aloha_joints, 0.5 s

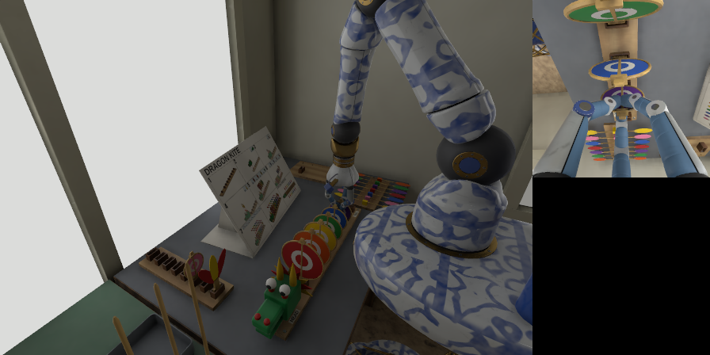R joints 6 31 -22 138 30 13 -19, 333 -154 103, -1 -9 -100, 82 -57 4, 2, tips 0 -8 146, 7 2 146, -10 6 147. Torso joints 574. Base. Camera 114 580 592, 50 -73 -46, -84 -54 -4
[0.102, 0.543, -0.379, 2.404, 0.523, 0.225, -0.335, 0.01, 0.000, -0.008, 0.146, 0.007, 0.002, 0.146, -0.010, 0.006, 0.147, 0.574, 0.000, 0.000, 0.000]

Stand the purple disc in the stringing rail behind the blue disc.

[0.102, 0.543, -0.378, 2.404, 0.523, 0.225, -0.335, 0.14, 0.000, -0.018, 0.146, 0.016, 0.008, 0.146, -0.018, 0.010, 0.146, 0.574, 0.000, 0.000, 0.000]
